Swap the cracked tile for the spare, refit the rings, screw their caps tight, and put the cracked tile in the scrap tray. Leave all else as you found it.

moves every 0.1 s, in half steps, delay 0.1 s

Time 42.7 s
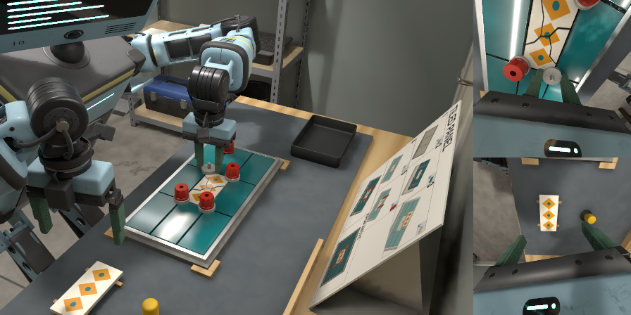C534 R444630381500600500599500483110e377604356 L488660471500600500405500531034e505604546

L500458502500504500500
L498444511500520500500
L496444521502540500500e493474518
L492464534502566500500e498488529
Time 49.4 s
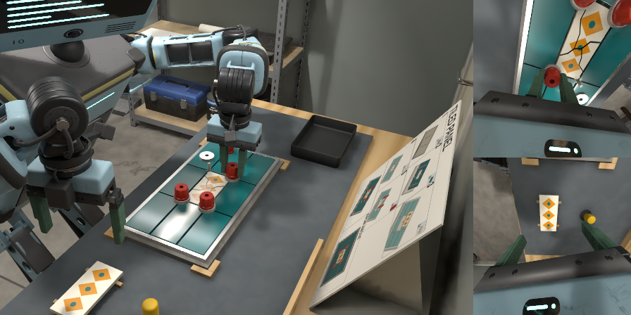C534 R444630381500600500599500483110e377604356 L502657464500600501401500511029e505608541

L500498498500382498500
L500498498500382500500
L500498498500382500500
L500498498500382500500
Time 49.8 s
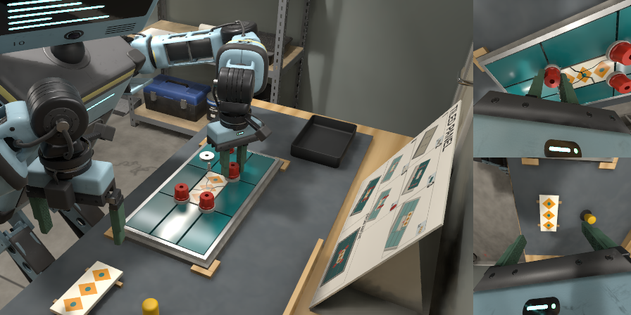C534 R444630381500600500599500483110e377604356 L502657464500600501436500423029e505605541

L500498498500382500500e496482499
L500498498500382500500
L500498498500380500500
L500498498500382500500e494478499
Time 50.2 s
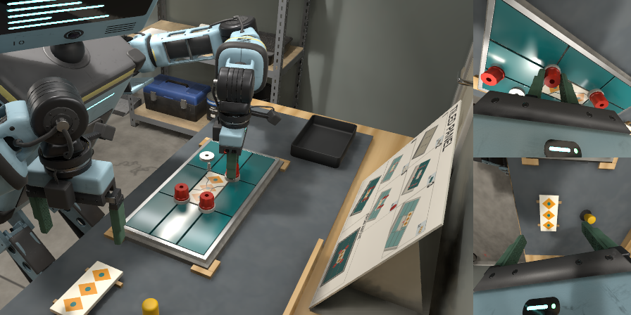C534 R444630381500600500599500483110e377604356 L502657464500600501509501400029e504602541

L500498498500382500500
L500498498500382500500
L500498498500390500514
L500498498500430500510
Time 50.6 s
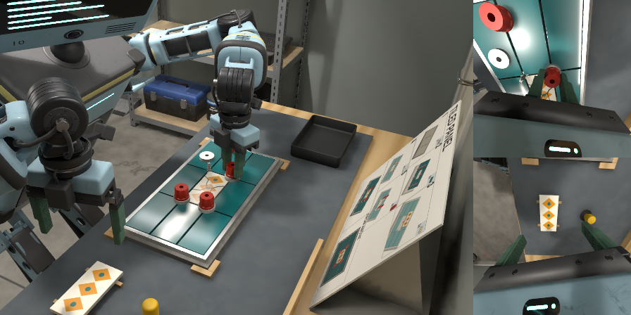C534 R444630381500600500599500483110e377604356 L502657464500600501582500443029e503598541

hold
hold
L500502500500508500500
L500502500500550500500
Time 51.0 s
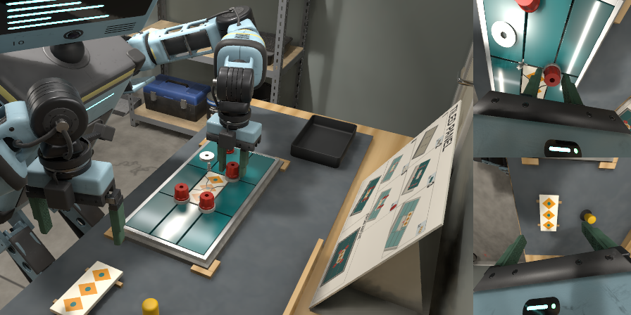C534 R444630381500600500599500483110e377604356 L502657464500600501592500460039e503597541

L498500500500594500500
L500500502500614500500e504514501
L500500502500618500500
L500500500500620500500
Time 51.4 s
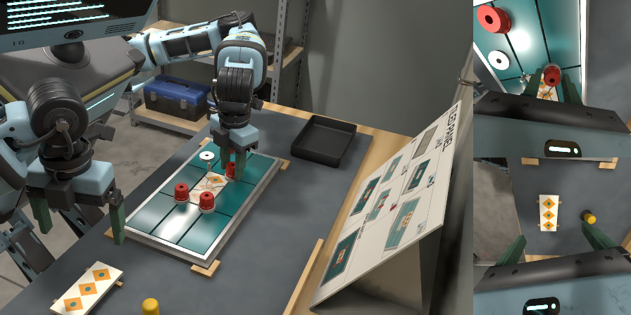C534 R444630381500600500599500483110e377604356 L502657464500600501546501411039e504601541

L500500500500620500500
L502500500500620500500
L500500500500620500500e502508500
L500500500500618500500
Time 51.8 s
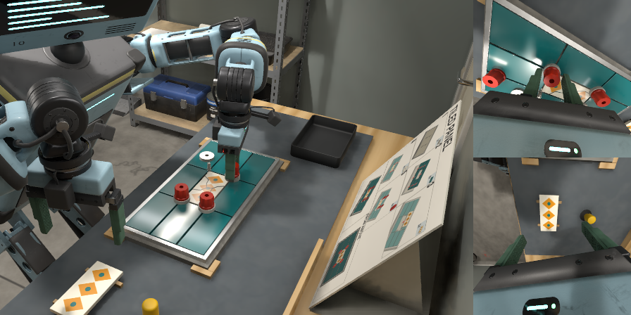C534 R444630381500600500599500483110e377604356 L502657464500600501460500409039e505604541

L500500500500618498500
L500502500500620500500
L500500500500620500500
L500500500500620500500
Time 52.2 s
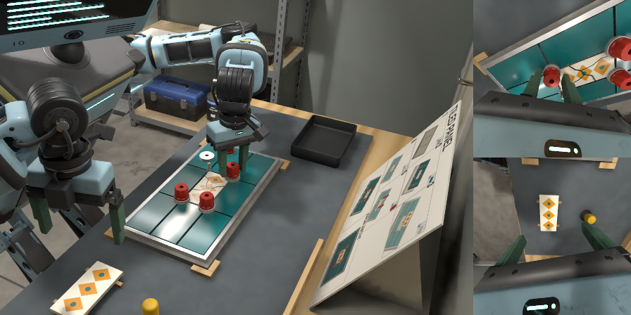C534 R444630381500600500599500483110e377604356 L502657464500600501404500474039e505608540

L500500500500620500500e502508498
L500500500500620500500
L500500500500618500500
L500502502500618500500
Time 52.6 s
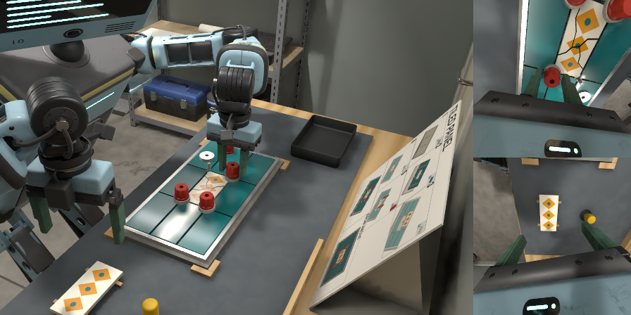C534 R444630381500600500599500483110e377604356 L502657464500600501419500559039e506610540

L500500500500620500500
L500500500500620500500e502504498
L500500500500618500500
L500500502500618500500
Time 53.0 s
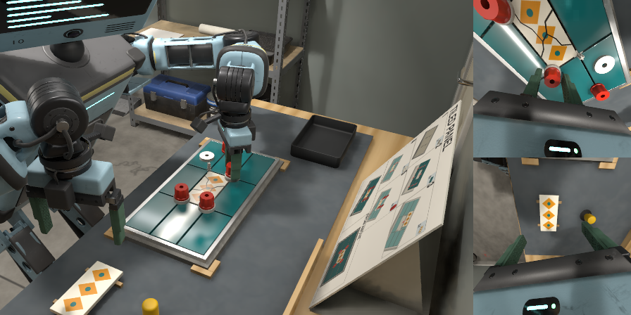C534 R444630381500600500599500483110e377604356 L502657464500600500506500600039e506612540

L500500500500620500500
L500502500502620500500
L500500500502620500500e500500498
L500500500500620500500
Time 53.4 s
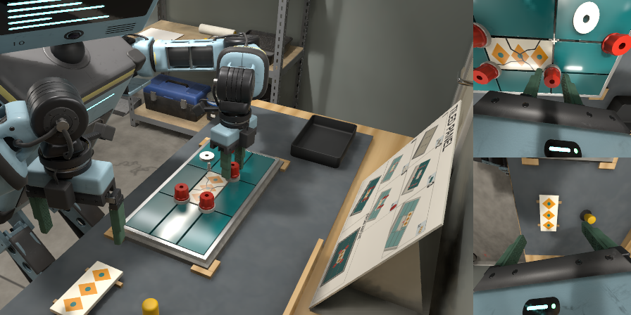C534 R444630381500600500599500483110e377604356 L502657464500600501575499567039e506614540

L502500500500610500461
L500500500500570500500
hold
hold
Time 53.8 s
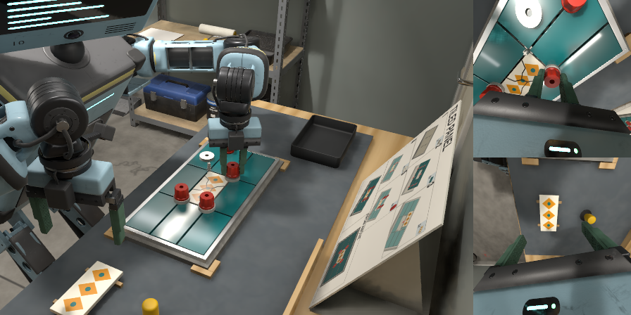C534 R444630381500600500599500483110e377604356 L502657464500600501600500508029e506615540

L500500500500500500500
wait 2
L500498500500450500500
Re500500500 L500498500500400500500e497468505
L500498500500382500500
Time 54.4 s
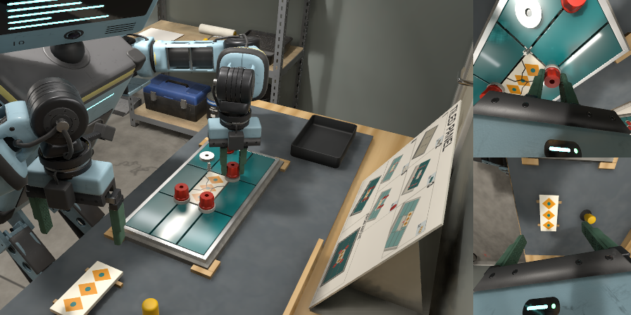C534 R444630381500600500599500483110e377604356 L502657464500600501594500533029e506612540

L500498500500382500500e496476503
L500498500500380500500
L500498498500380500500
L500498500500380500500
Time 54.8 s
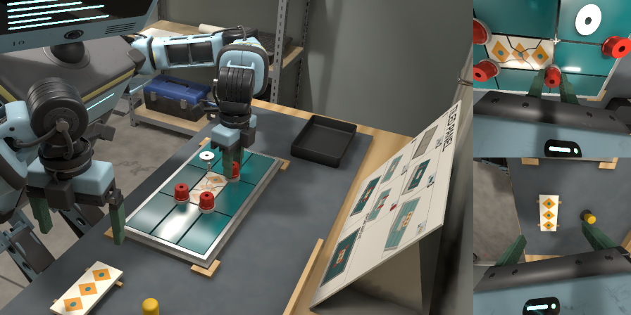C534 R444630381500600500599500483110e377604356 L502657464500600501534499594029e506609540

L500498500500380498500e497482505
L500498500500382500500
L500498498500382500500
L500498498500380498500
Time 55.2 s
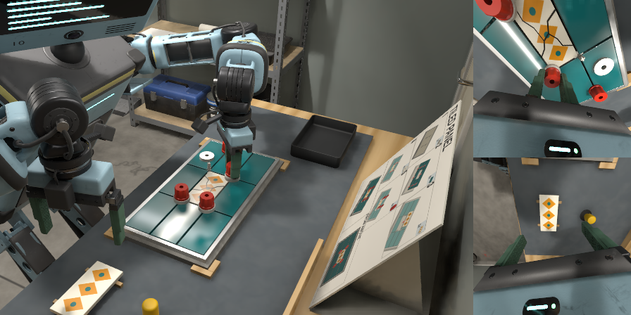C534 R444630381500600500599500483110e377604356 L502657464500600501449499586029e505606541

L500498498500380500500e496482499
L500498498500380500500
L500498498500382498500
L500498498500386500500e494478501
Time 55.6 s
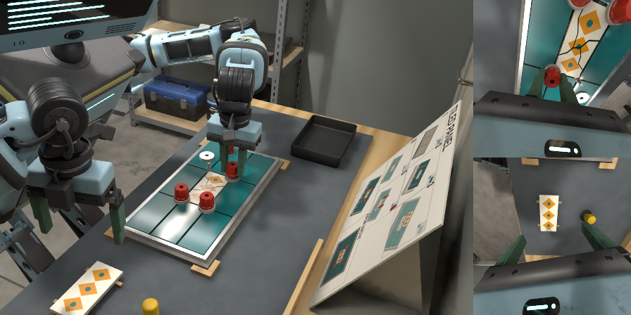C534 R444630381500600500599500483110e377604356 L502657464500600501401500514029e504603541

L500498498500388500500e496486501
L500498498500388498500
L500498498500384500500
L498498498500382500500
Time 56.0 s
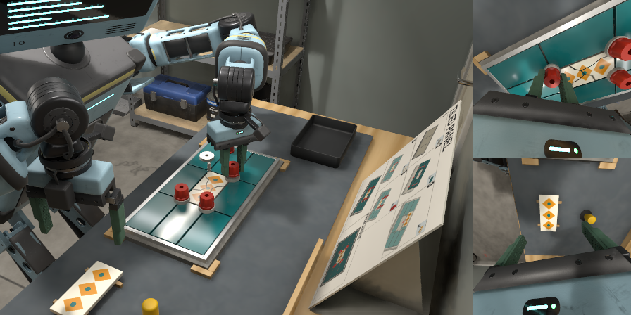C534 R444630381500600500599500483110e377604356 L502657464500600501424500435029e503600541

L498498498500380500500
L498498498500380500500
L498498498500380500500
L498498498500382500500e491476498
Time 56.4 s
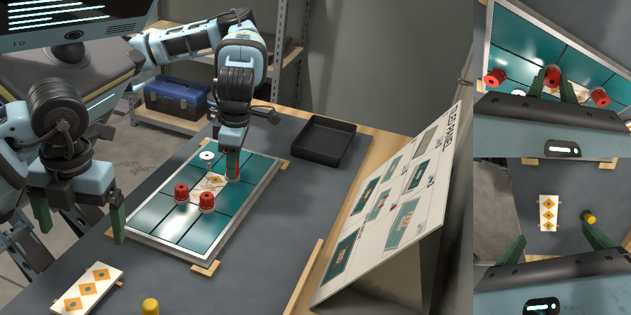C534 R444630381500600500599500483110e377604356 L502656464500600501503501400029e502597541

L498498498500380500500
L497498496500380500500
L497498496500384500515
L497498496500422500510
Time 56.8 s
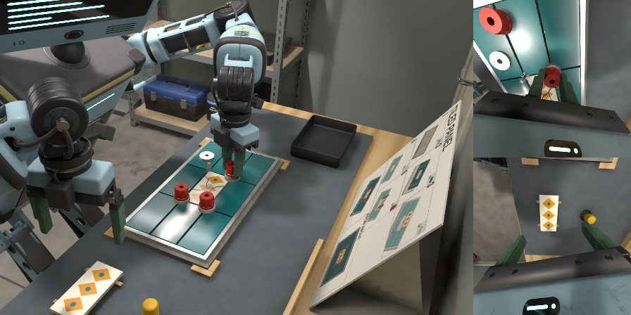C534 R444630381500600500599500483110e377604356 L502656464500600501580500440029e501592540

L497498496500468500500
hold
L500502502500504500500
L500500502500542500500e500500502
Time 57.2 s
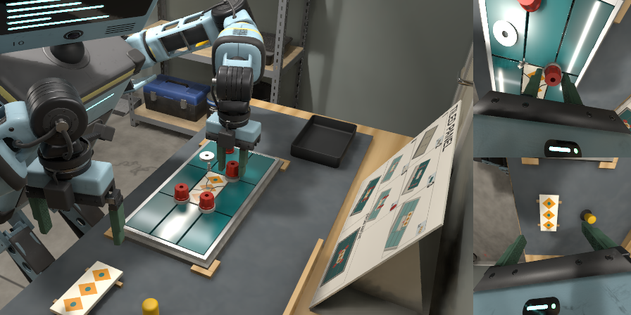C534 R444630381500600500599500483110e377604356 L502656464500600501592500461039e500591540

L500500500500588500500
L500500500500612500500
L502502502500618500500
L502500502500620500500
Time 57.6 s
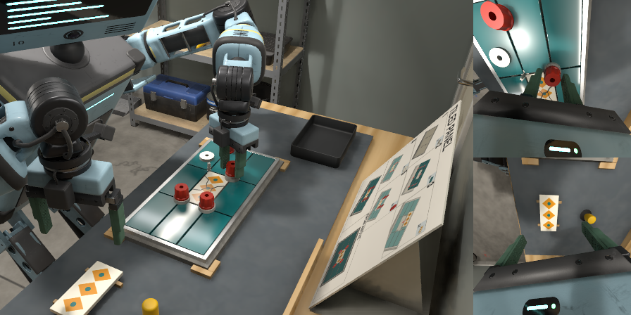C534 R444630381500600500599500483110e377604356 L502656464500600501550500414039e502595541

L500500500500620500500
L500500500500618500500e504512499
L500500500500618500500
L500500500500620500500
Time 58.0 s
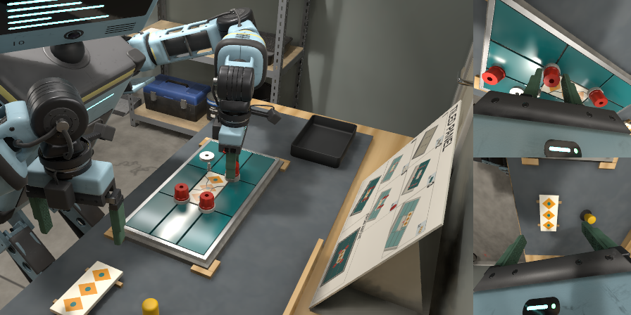C534 R444630381500600500599500483110e377604356 L502656464500600501464501407039e503599541

L500500500500620500500
L500500500500618500500
L500500500500618498500
L500502500500618500500e502508500
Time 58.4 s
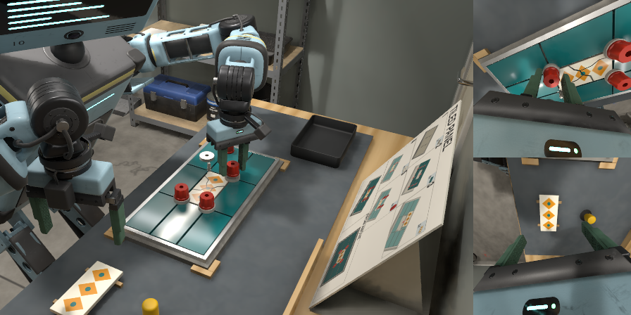C534 R444630381500600500599500483110e377604356 L502656464500600501405500469039e504604541

L500500500500620500500
L500500500500620500500
L500502502500620500500
L500500500500620500500
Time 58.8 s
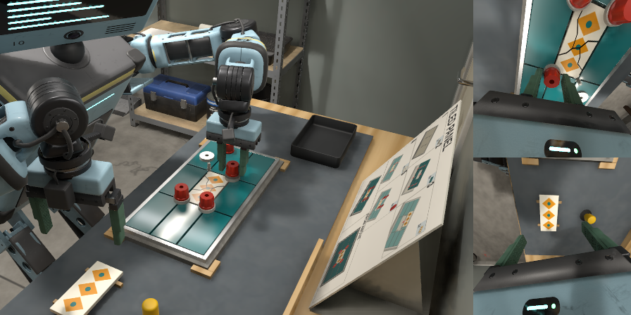C534 R444630381500600500599500483110e377604356 L502656464500600501416500555039e505606541

L500500500500620500500
L500500500500620500500e501508496
L500500500502620500500
L500500500500618500500
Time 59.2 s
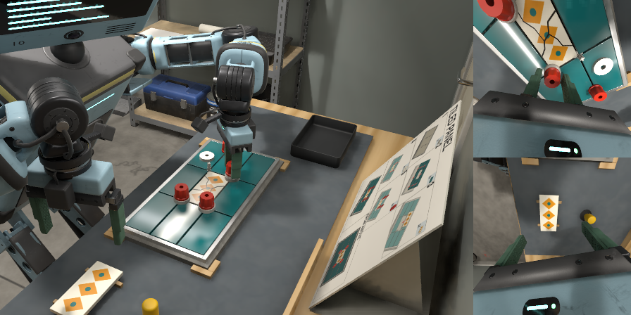C534 R444630381500600500599500483110e377604356 L502656464500600501490499600039e506609540

L500500500500618500500
L502500502500618500500e502508500
L500500500500620500500
L500500500500620500500
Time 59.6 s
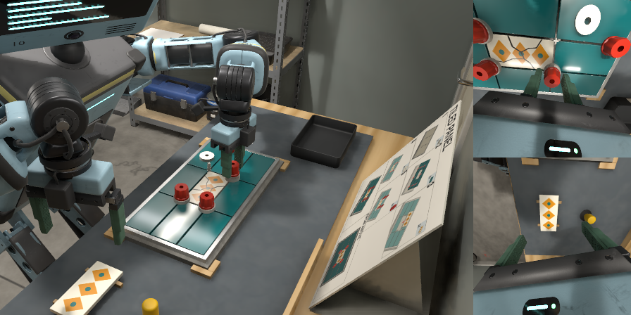C534 R444630381500600500599500483110e377604356 L502656464500600500579500562039e506611540

L500502500502616500461
L500500500500580500500e500498500
L500500500500532500500
hold
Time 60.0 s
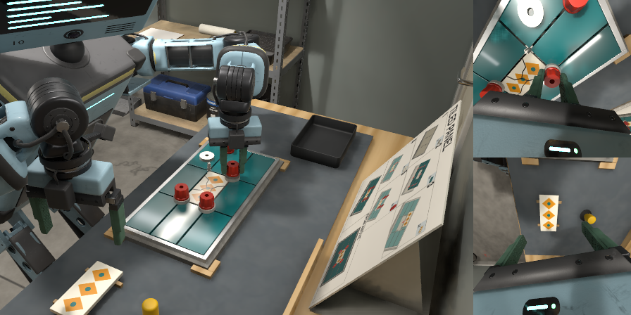C534 R444630381500600500599500483110e377604356 L502656464500600501600500509028e506612540

hold
hold
L500500500500450500500
L500498500500400500500
